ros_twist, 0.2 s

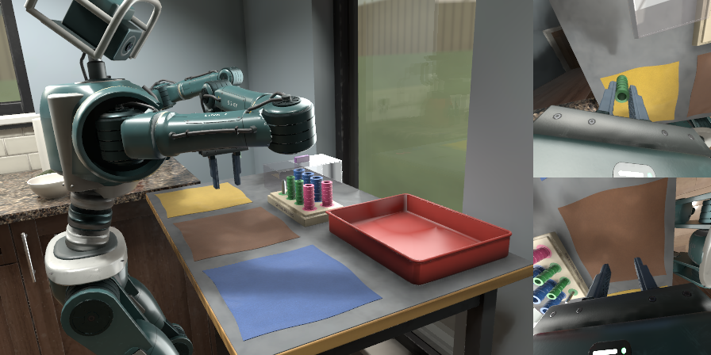R 275 -110 129, 1 0 -100, -100 1 -1, 42. L 426 233 152, 2 0 -100, -45 -89 -1, 22. Base. Camera -12 -1052 406, 37 89 -27, 91 -40 -6

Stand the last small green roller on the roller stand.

right_twist: {linear: {x: 0.000, y: 0.000, z: 0.000}, angular: {x: 0.00, y: 0.00, z: 0.00}}
right_gripper: {position: 0.042}
left_twist: {linear: {x: 0.007, y: -0.184, z: 0.006}, angular: {x: 0.00, y: 0.02, z: -0.12}}
left_gripper: {position: 0.019}
cmd_vel: {linear: {x: 0.000, y: 0.000}, angular: {z: 0.00}}
